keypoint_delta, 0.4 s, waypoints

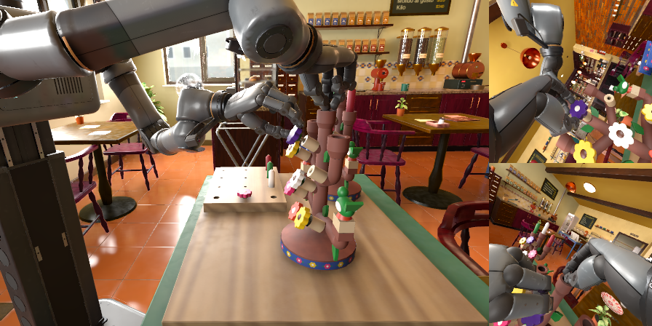R 149 53 499, 30 85 44, 73 -50 47, 0, tips 16 41 123, 24 52 125, 6 51 123, -13 42 61. L 87 99 510, 85 51 -9, -37 72 58, 20, tips 16 -26 123, 26 -71 125, 6 -54 122, -14 -43 56. Base. Camera 369, -1 31 95, 100 2 0

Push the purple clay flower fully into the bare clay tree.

R508520497493501498494502498t501502499i500495499m500496500r500500499 L508507500505489490493513510t505470489i498522493m500508496r500500500 B500500499
